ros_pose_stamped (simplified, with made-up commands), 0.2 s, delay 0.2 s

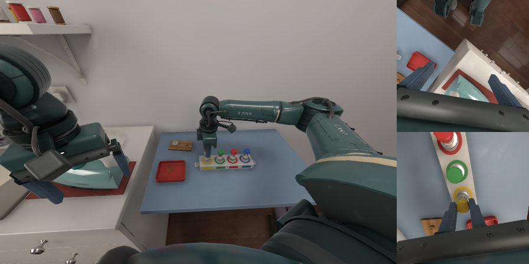R 437 -265 86, 0 0 -100, -91 42 0, 25. L 343 75 247, 0 0 -100, 0 100 0, 110. Base. Camera 106 -41 495, 70 -38 -61, -48 -88 0
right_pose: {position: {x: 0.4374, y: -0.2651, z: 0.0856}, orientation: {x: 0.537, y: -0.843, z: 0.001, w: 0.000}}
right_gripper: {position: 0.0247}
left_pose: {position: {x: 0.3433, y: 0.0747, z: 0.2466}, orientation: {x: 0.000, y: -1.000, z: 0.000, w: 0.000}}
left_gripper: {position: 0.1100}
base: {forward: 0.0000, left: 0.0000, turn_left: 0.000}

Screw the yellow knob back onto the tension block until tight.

right_pose: {position: {x: 0.4372, y: -0.2650, z: 0.0857}, orientation: {x: 0.529, y: -0.849, z: 0.001, w: 0.000}}
right_gripper: {position: 0.0397}
left_pose: {position: {x: 0.3433, y: 0.0746, z: 0.2467}, orientation: {x: 0.000, y: -1.000, z: 0.000, w: 0.000}}
base: {forward: 0.0000, left: 0.0001, turn_left: 0.000}
